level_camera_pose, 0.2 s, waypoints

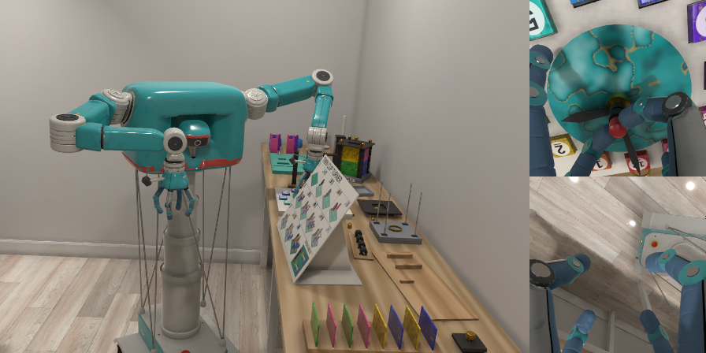R -237 539 1380, 1 100 0, 13 0 99, 67, tips 0 -40 123, 41 0 123, 0 40 123, -40 0 123. L 223 597 1851, 0 100 -1, -53 0 85, 9, tips 0 11 110, 75 0 122, 0 -11 110, -75 0 122. Base. Camera 665, 2 29 96, 100 -6 0
R441635595501600500513500599067t500500500i500500500m500500500r500500500 L556649713500600499447500585009t500500500i500500500m500500500r500500500 B500500500

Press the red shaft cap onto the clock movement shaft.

Ri499500500 L556649713500600499447500585000t500497498m500505497r500500499
